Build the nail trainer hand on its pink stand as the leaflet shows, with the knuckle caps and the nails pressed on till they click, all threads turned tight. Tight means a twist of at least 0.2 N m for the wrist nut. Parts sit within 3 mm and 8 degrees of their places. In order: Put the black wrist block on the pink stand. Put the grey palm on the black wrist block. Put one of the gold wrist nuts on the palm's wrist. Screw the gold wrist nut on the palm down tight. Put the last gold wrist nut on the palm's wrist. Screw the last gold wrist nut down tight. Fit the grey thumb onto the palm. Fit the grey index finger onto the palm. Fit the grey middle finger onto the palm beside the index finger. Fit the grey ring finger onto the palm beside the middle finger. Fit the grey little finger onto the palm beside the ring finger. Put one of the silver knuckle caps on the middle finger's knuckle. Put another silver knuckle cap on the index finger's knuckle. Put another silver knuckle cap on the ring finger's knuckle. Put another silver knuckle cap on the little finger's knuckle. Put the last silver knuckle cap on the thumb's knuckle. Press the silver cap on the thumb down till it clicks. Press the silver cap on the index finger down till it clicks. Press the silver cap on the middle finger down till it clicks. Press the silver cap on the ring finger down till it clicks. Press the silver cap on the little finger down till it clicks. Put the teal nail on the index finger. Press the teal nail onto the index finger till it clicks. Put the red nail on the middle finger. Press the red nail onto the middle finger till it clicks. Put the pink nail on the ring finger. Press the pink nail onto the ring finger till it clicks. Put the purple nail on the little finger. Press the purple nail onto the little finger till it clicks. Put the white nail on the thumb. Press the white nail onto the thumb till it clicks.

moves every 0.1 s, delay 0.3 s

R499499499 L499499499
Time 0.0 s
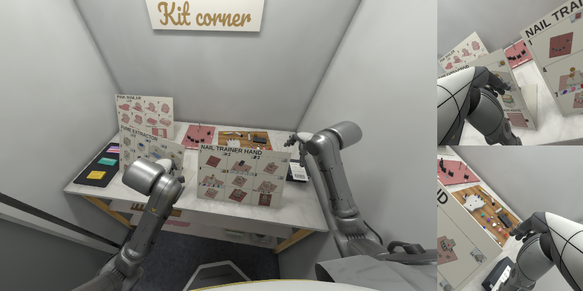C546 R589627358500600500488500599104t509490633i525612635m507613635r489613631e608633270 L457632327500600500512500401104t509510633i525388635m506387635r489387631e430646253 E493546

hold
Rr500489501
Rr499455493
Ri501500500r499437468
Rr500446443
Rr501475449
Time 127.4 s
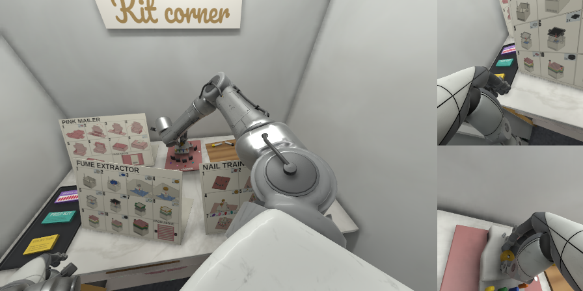C542 R445650422500600501537499593016t516536633i527567635m507569635r489546560e508550373 L401633264500600500579500439104t509510633i525388635m506387635r489387631e436647193 E447541

R503499499500524500500t504534484
R502499499500520499500t504534484i495482493
R502499499500509499500t504534484m498484493e486503495
Rt504534484
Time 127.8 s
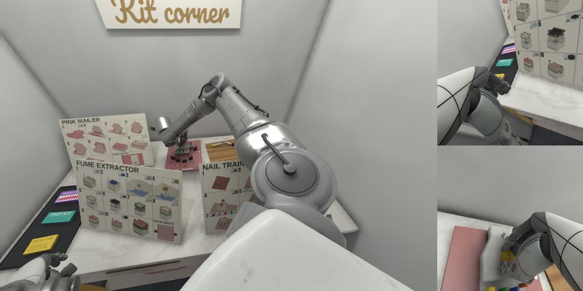C542 R445650422499600501543500590016t516536633i528567635m508569635r489546560e506551372 L401633264500600500579500439104t509510633i525388635m506387635r489387631e435647193 E447541

Rt504534484
R504499499500503500500t504534484
R504499499500514500500t504534484
R503499499499525500500t504534484
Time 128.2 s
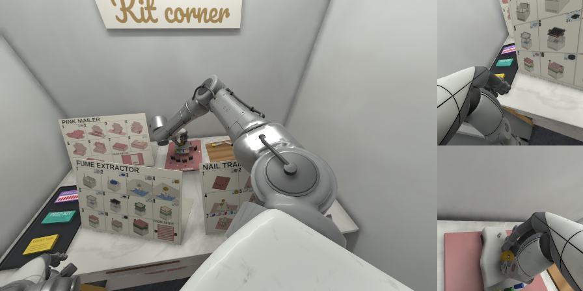C542 R445650422500600501558499582016t516536633i528567635m506569635r489546560e501552371 L401633264500600500579500439104t509510633i525388635m506387635r489387631e436647193 E447541

R503499499499521499500t504534484
Rt504534484
Rt504535484
Rt504535484m500483492
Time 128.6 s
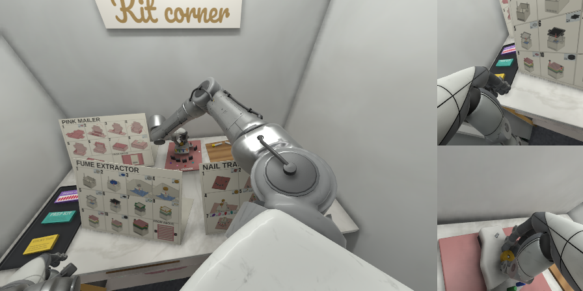C542 R445650422499600501571500570016t516536633i528567635m506568635r489546560e498554369 L401633264500600500579500439104t509510633i525388635m506387635r489387631e435647193 E447541

R505499497500501500500t503528488i496486495m500486494
Rt501511496i498495498m500495498
Rt500499500i500501500m500500501
Rm500501500
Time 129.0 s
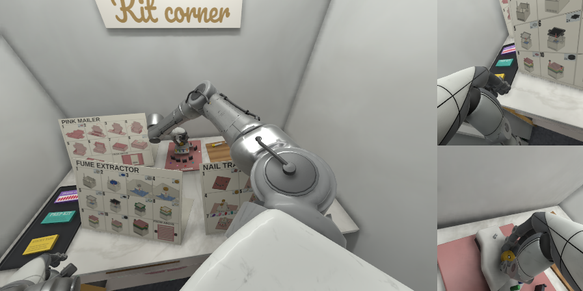C542 R445650422500600501576500565016t516536633i527566635m506569635r489546560e496555368 L401633264500600500579500439104t509510633i525388635m506387635r489387631e436647192 E447541

Rt500501500
Rt500501500i500500499m500502500
Rt500500499i500502500m500503500
Rt499496499i499506500m500506500r500499503
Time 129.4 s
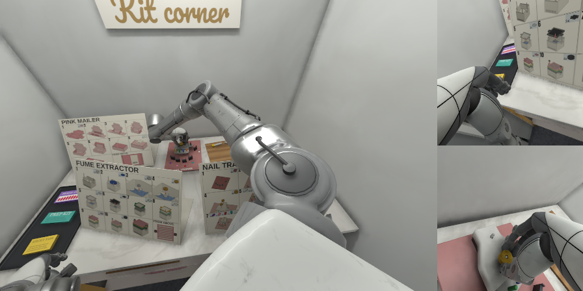C542 R445650422500600500577500564021t515532634i528568635m506569635r489546560e495555369 L401633264500600500579500439104t509510633i525388635m506387635r489387631e435647193 E447541

Rt499495499i498506500m501505500r500499506
Rt499495500i498504500m501502500r500499507
R501498499500498500500t500498501i499501500m501499500r500499506
R500498499501482500500t500500501r500499505
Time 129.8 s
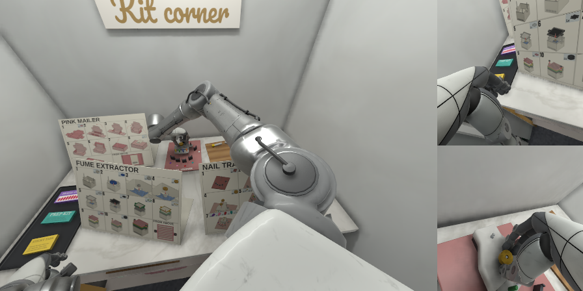C542 R445650422500600500577500564027t515530633i527572635m506574635r489546562e495556369 L401633264500600500579500439104t509510633i525388635m506387635r489387631e435647193 E447541

R500498499501463500500r500499504
R501498499500453500500e537483512
R501498499500451500500
R500498498500450500500e540489509
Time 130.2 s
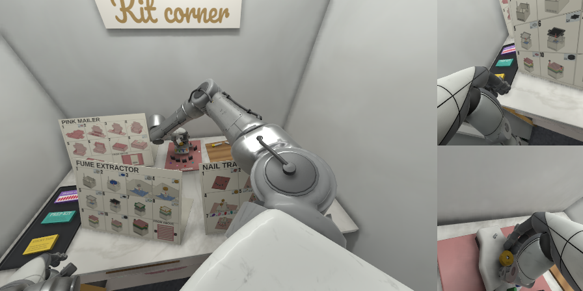C542 R445650423500600501564499577031t515527634i526574635m507574635r489544569e498554370 L401633264500600500579500439104t509510633i525388635m506387635r489387631e435647193 E447541

R501499497499450501500 Le499500501
R501499497499450501500e536494505
R502500497500452501500
R501498498500468501500
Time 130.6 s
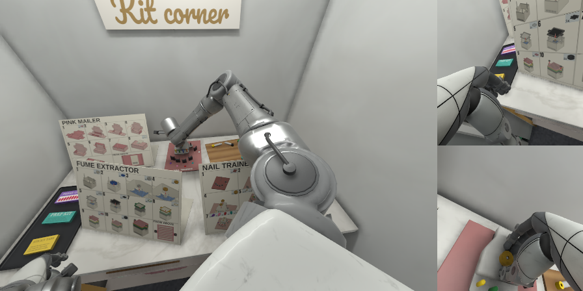C542 R445651423501600501499499600031t515527634i526574635m507574635r489544571e513549374 L401634264500600500579500439104t509510633i525388635m506387635r489387631e435648192 E447541

R502499498500487501500
hold
Rt500501500m500499500
Rt501505500i500496500m500496500
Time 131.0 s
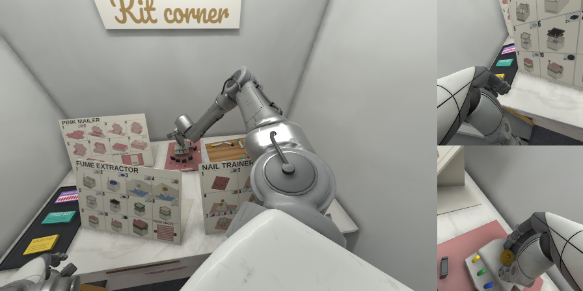C542 R445650422501600501447499585031t515527634i526574635m507574635r489544571e525547375 L400633264500600500579500439104t509510633i525388635m506387635r489387631e435647192 E447541

Rm500496500
Rt501505500i500496500m500496500
R500499499t501504500i500496500m500501500
Rt501504500i500501500m500501500
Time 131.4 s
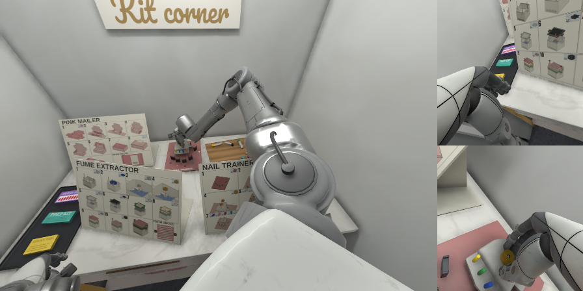C542 R445650422500600501447499585026t515530634i526572635m507572635r489544571e527547376 L400633264500600500579500439104t509510633i525388635m506387635r489387631e435647192 E447541

Rt500504499i499498500m500497499
Rt502519494i498491498m500490497r500500498
Rt503531486i497483494m499483493r500500497
Rt504536483i497481493m499482492r500500497
R500498499500501500500t504536483i497481493m499481492r500500497
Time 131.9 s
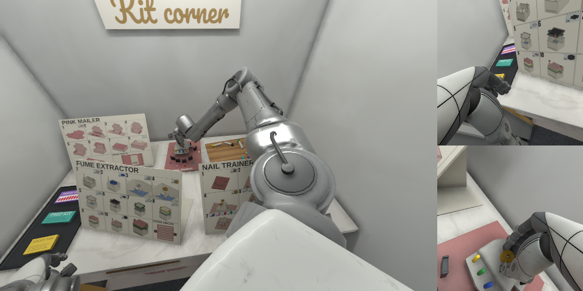C542 R445650423500600501447499585021t516534634i526571635m507571635r489544571e527547376 L400633264500600500579500439104t509510633i525388635m506387635r489387631e435647193 E447541

R501498499500512500500t504535483r500500497
R500498499500525500500t504535483r500500497e482499498
R500498499500532500500t504535483r500501497 Le499500501
R501498499500532500500t503535484r500501497
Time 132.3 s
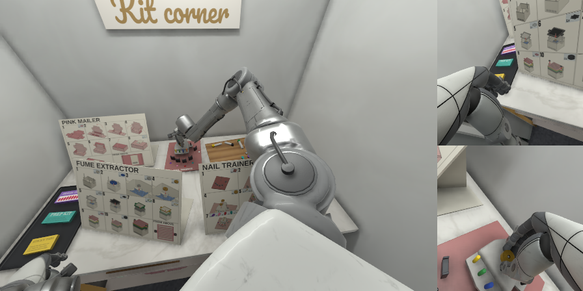C542 R445651422500600501449499586017t516535634i525568635m507569635r489544567e526547376 L400633264500600500579500439104t509510633i525388635m506387635r489387631e435647192 E447541

R502498499500522500500t503535484i498484494m499480491r500501497
Rt503535483m499481491r500501497
Rt503535483
Rt503535483r500501498
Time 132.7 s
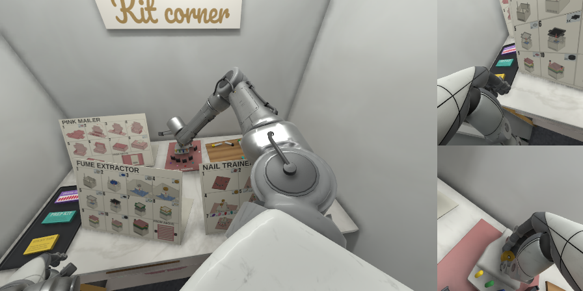C542 R445650422499600500489499599016t516536634i526567635m507569635r489545563e519547375 L401633264500600500579500439104t509510633i525388635m506387635r489387631e435647193 E447541

Rt502529488i496488495m499484493r500501499
Rt501511497i498495499m500494498r500500501
Rt500499500i500501500m501500500
Rm500501500r500499501
Rt500500499i500501500
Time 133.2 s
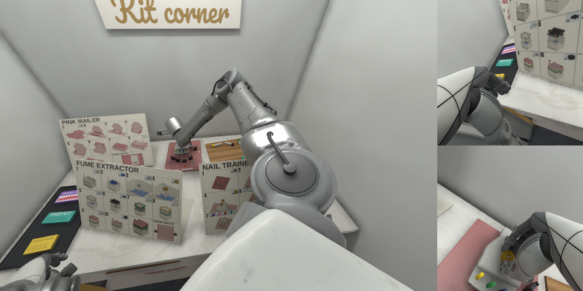C542 R445650422499600500492499600016t516536633i528567635m507569635r489546560e518547375 L401633264500600500579500439104t509510633i525388635m506387635r489387631e435647193 E447541

Rt500500499m499501500
Rt500499500i500501500m500503500
Rt499494500i499505499m500505500r500499502
Rt499493501i498506500m500503500r500499506
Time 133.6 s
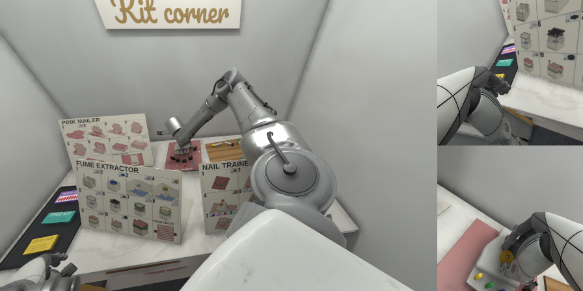C542 R445650423499600501493499600021t516533634i529570635m507570635r489545561e518547375 L401633264500600500579500439104t509510633i525388635m506387635r489387631e435647193 E447541

Rt499495501i497505500
Rt500499501i498501501r500499506
R499491499t500501500i499499500r500499504
R501483499t500499500i500500501m500501500r500499503
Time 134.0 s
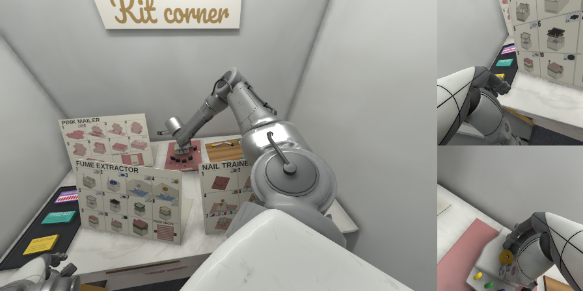C542 R445650423500600501493499600031t515527634i527575635m507575635r489544565e517547375 L401633264500600500579500439104t509510633i525388635m506387635r489387631e435647193 E447541

R510476500500501500500t499495500i500504500m500505500r500500502
R523473502t499495500i500505500
R536477505500502500500
R546485507500502500500
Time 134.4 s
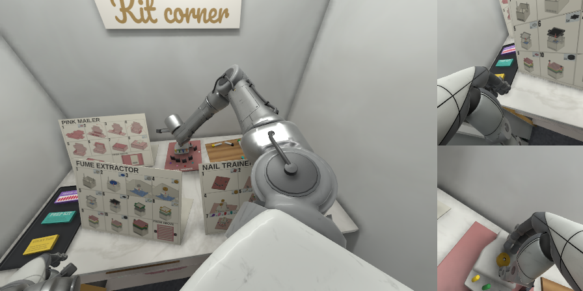C542 R446646423499600501492499600032t515526634i526575636m507575635r489543570e519545375 L401633264500600500579500439104t509510633i525388635m506387635r489387631e435647192 E447541

R551493507500502499500e537489498
R553496508500503499500e535492497
R552497508e537493495
R552498507499502500500e537495494
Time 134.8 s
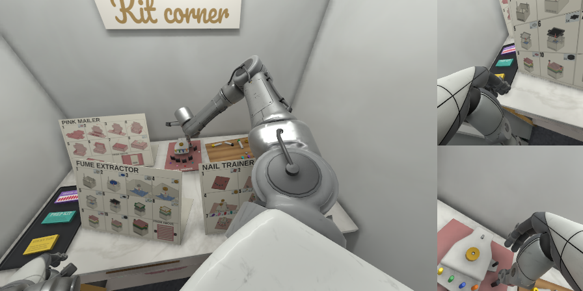C542 R461638426499600501495499600041t514522634i526580636m507579635r489543571e532539375 L401633264500600500579500439104t509510633i525388635m506387635r489387631e435647193 E447541

R552499507499503500500e534496493
R553499508500503500500e535496491
R553499508500502500500e533497490
R553499508500502500500
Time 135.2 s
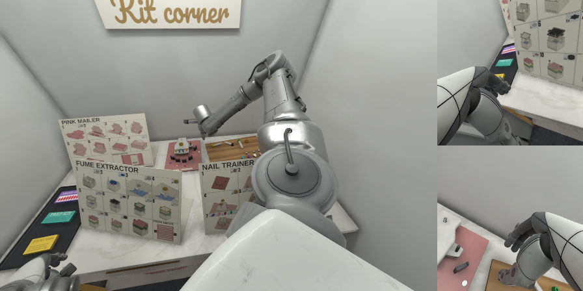C542 R483638429500600501499499600041t514522634i526580636m507579635r489543571e549535373 L400633264500600500579500439104t509510633i525388635m506387635r489387631e435647193 E447541

R551498507500503500500
R552498508500503500500
R552498508500503500500
R552498508
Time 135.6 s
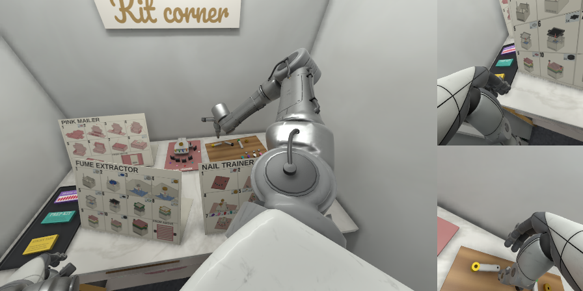C542 R505638433500600501502499600041t514522634i526580636m507579635r489543571e563533368 L400633264500600500579500439104t509510633i525388635m506387635r489387631e434647193 E447541

R552499508500502500500
R552500507500503500500
R552504507
R551508507501503500500
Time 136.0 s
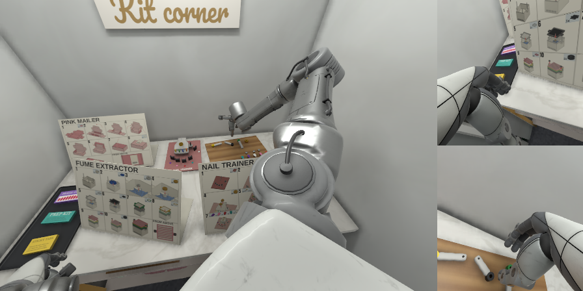C542 R527637437500600500506500600041t514522634i526580636m507579635r489543571e575532363 L400633264500600500579500439104t509510633i525388635m506387635r489387631e434647193 E447541

R544514507
R535519505500502500500
R521520502
R510517500500501500500
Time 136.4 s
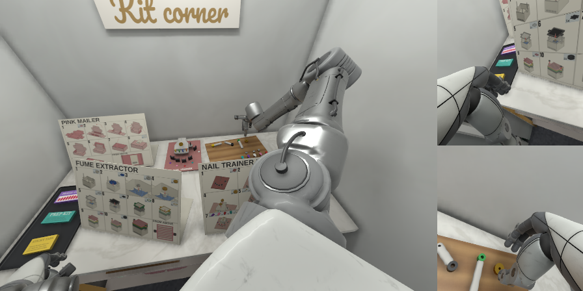C542 R548640441500600501510499600041t514522634i526580636m507579635r489543571e582531358 L400633264500600500579500439104t509510633i525388635m506387635r489387631e434647193 E447541

R503510499
R501502499501501500500
hold
R500498498
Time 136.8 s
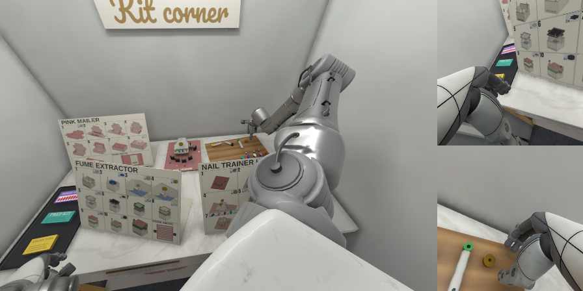C542 R556649442500600500511500599041t514522634i526580636m507579635r489543571e581535360 L400633264500600500579500439104t509510633i525388635m506387635r489387631e434647193 E447541

hold
R496502499
R492505500
R490510500
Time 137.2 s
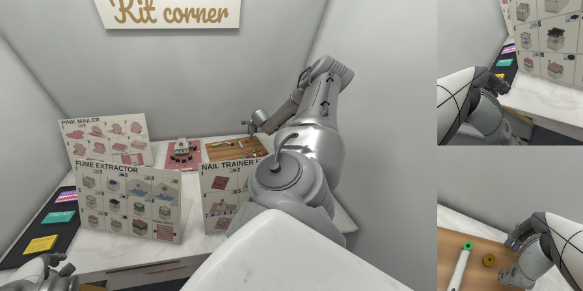C542 R556649442500600501512499599041t514522634i526580636m507579635r489543571e581535360 L400633264500600500579500439104t509510633i525388635m506387635r489387631e434647193 E447541

R490514500499500499500
R494517499
R497517499500500500500
R500513498
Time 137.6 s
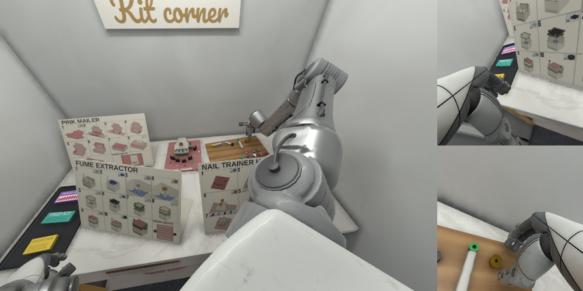C542 R553653442500600501512499599041t514522634i526580636m507579635r489543571e579537362 L400633264500600500579500439104t509510633i525388635m506387635r489387631e434647193 E447541

R501509498
hold
hold
hold
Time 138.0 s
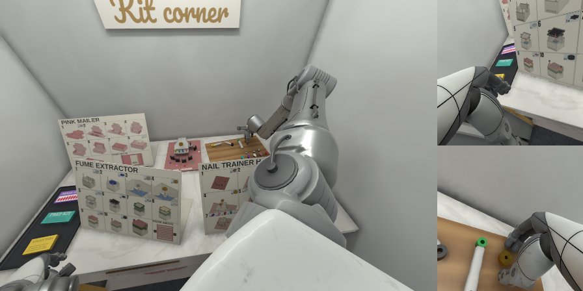C542 R552659442500600500512500599041t514522634i526580636m507579635r489543571e576542364 L400633264500600500579500439104t509510633i525388635m506387635r489387631e434647193 E447541

Rt501503500i500498500m500499500
Rt501507500i500495500m500495500
hold
R500500499t501506500i500495500m500495500
Rt501505500i500495500m500495500
Rt501505500i500495500m500495500
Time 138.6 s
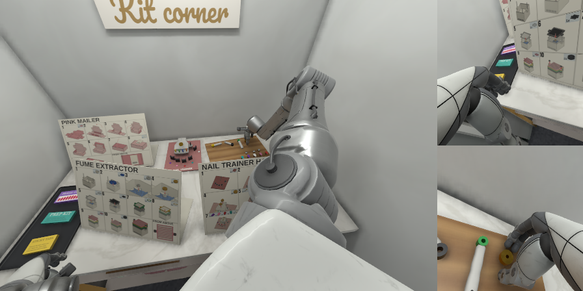C542 R552660442500600500512500599038t514524634i526578635m507578635r489543571e575543365 L400633264500600500579500439104t509510633i525388635m506387635r489387631e434647193 E447541

R500500499t501506500i500495500m500495500
Rt501506500i500495500m500495500
Rt501507500i500494500m500495500
Rt501503499i500497500m500495500
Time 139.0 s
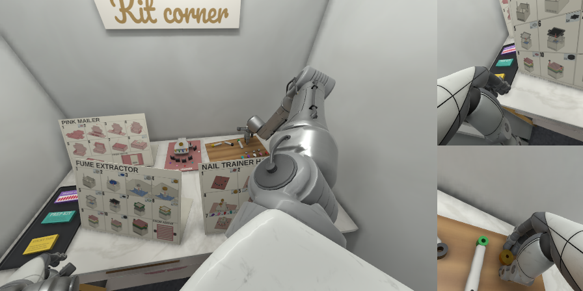C542 R552660442500600500512500599027t515528635i526571636m507571635r489543571e575543365 L400633264500600500579500439104t509510633i525388635m506387635r489387631e434647193 E447541

Rt501507498m500499499
Rt501513496i499496498m499497498r500500498
Rt502519495i499494498m499495497r500500497
Rt502518495i499493497m499493497r500500497
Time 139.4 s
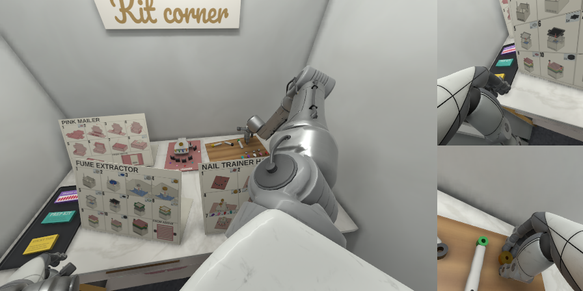C542 R552660442500600500512500599021t515530636i526567636m507567636r489543571e575543365 L400633264500600500579500439104t509510633i525388635m506387635r489387631e434647193 E447541

R500499499t502517496r500500497
R500493499t501516496i498492498r500500497
R500485499t501515496i498491498m500496499r500500497
R498472499500497500500t500510497i498492498m501498499r500501497
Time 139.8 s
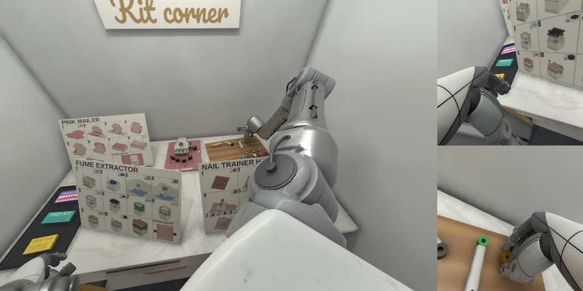C542 R552660442500600500512500599018t515532634i526568636m506566635r489544569e575543365 L400633264500600500579500439104t509510633i525388635m506387635r489387631e434647193 E447541

R493462498500493500500t500510497r500501497
R482459497501488500500t500511497i498491497m500496498r500501497
R470463497500484500500t500511497m500496499r500501497
R459472498500482500500t500511497
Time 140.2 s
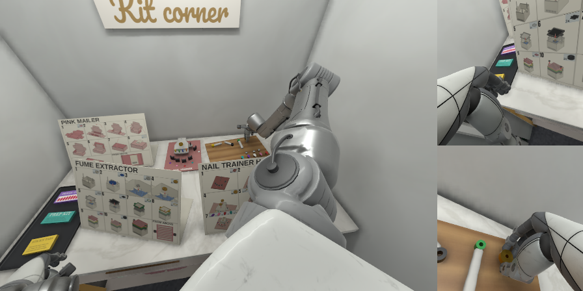C542 R552655442500600500510500599018t516533634i526569636m506566635r489544565e577539363 L400633264500600500579500439104t509510633i525388635m506387635r489387631e434647192 E447541

R452481498500481500500t500511497m500497499r500501498
R449490497500481500500t500511497r500501499
R448495497500481500500t500511497
R448497496500481500500t500511497r500501500
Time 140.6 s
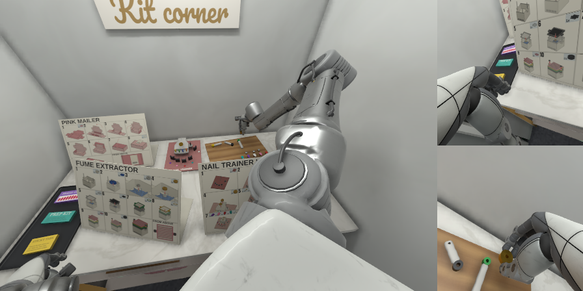C542 R540640442500600500489500599018t516533634i526568636m507565635r489545561e580532360 L400633264500600500579500439104t509510633i525388635m506387635r489387631e434647193 E447541

R448497496500481501500t500511497
R449498496500482501500t500511497
R448498497500482500500t500512497
R448498497500481500500t500513497
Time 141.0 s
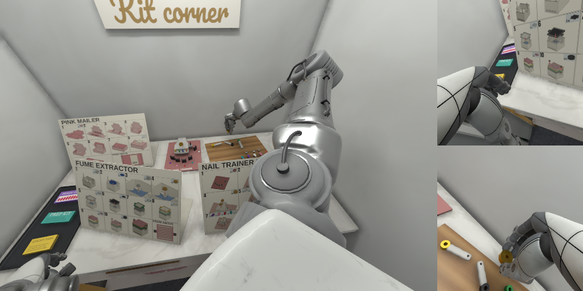C542 R518638441501600500462500592018t516532634i526568636m506565635r489546560e574533364 L400633264500600500579500439104t509510633i525388635m506387635r489387631e434647193 E447541

R448498497500481501500t500515496i498490497m500496498e465503512
R453498496500483501500t500515496e464503511
R459499496500485500500t500515496e459497509
R462497498501487500500t500515496e455493507
